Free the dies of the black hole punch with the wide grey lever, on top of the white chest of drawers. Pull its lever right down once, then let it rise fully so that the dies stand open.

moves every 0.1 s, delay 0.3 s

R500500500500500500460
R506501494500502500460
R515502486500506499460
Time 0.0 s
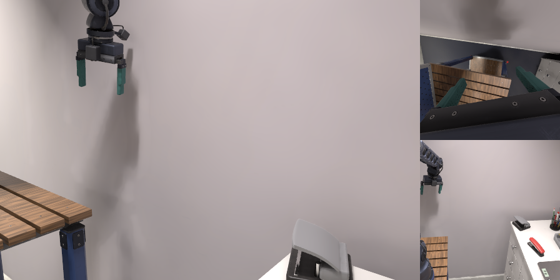C512 R429523510490598520594515470110e347406431

R527505473500510498500
R538507463499515497460
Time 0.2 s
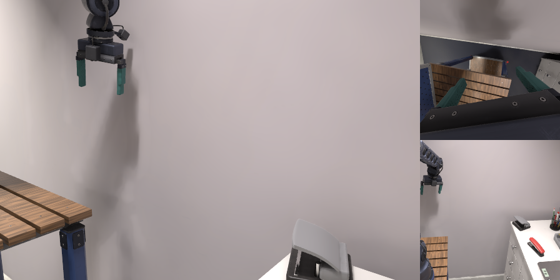C512 R429523510491598520594515470110e348406431

R545509456499517497460
R548509454499519497460
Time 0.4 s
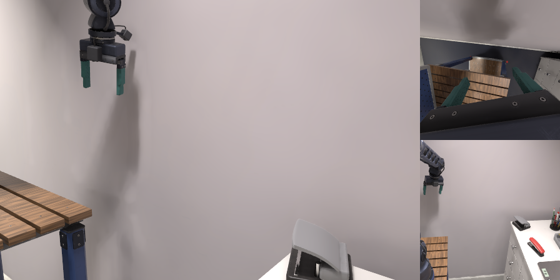C512 R434523506492598520592514465074e348406431

R549509453499519497465
R549509452499519497500
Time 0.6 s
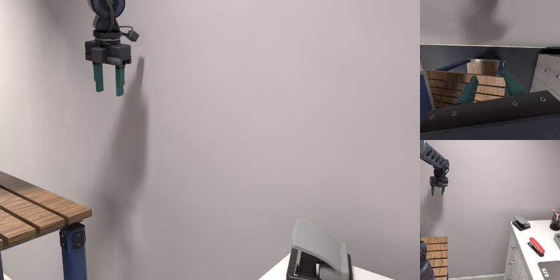C512 R441525498496598520589513455035e349406431

R549510452499518497500
R549511452499519497500
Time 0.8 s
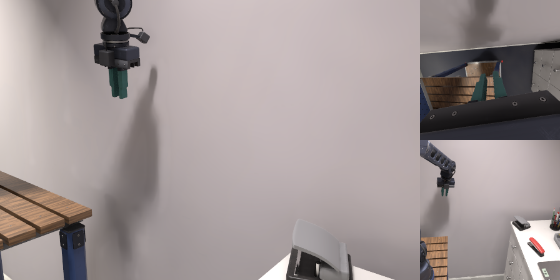C512 R450527490500598520583511445000e352406432

R549511453499519497500
R549511452499519497500
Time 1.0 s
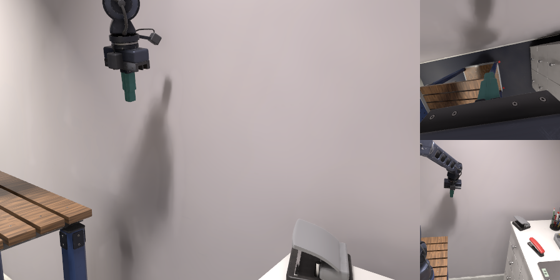C512 R459528481504598520576510436000e355407433

R549511452499518496500
R548512452498519496500
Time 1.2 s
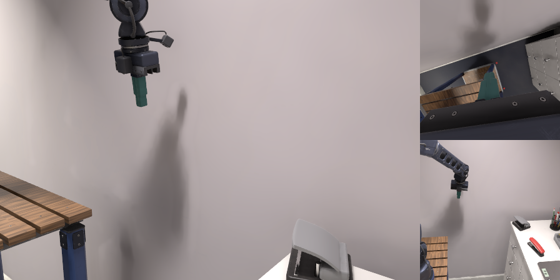C512 R467530473508598519568508428000e360407434

R548512453498519496500e532507510
R548513453499519497500
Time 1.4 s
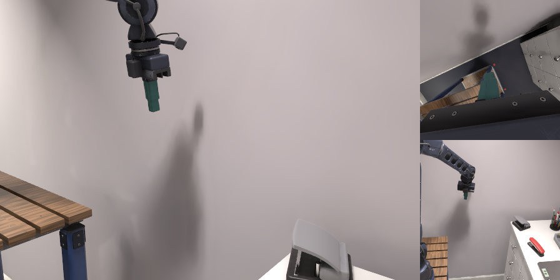C512 R476532465511598517560507420000e365408435

R548513453499518497500
R549514452499519497500
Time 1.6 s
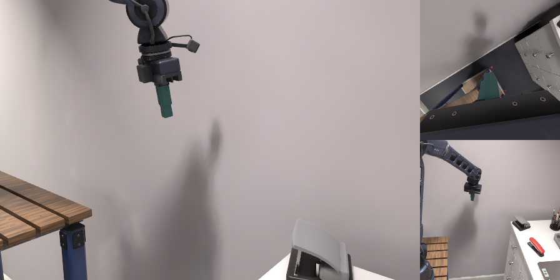C512 R485534456515598514550505414000e371409436

R549515453499519497500
R548516454499519496500
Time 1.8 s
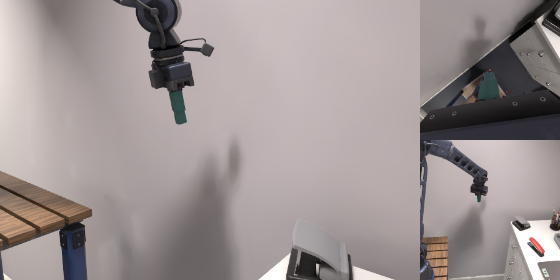C512 R493537448518598512540504409000e377411438

R548517454499519496500
R547518454499519496500
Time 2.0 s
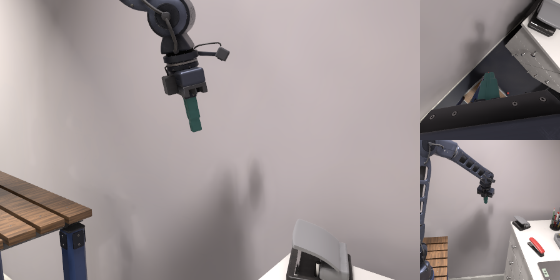C512 R502539440521597509529503404000e385413439

R548519454499518497500
R547520455499518497500
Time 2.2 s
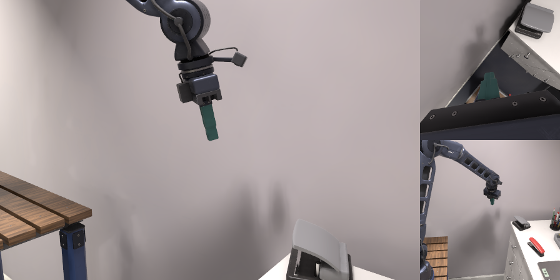C512 R510542431524597506518502402000e392416440

R547523456499518497500e549529512
R547526457499519496500e551535523
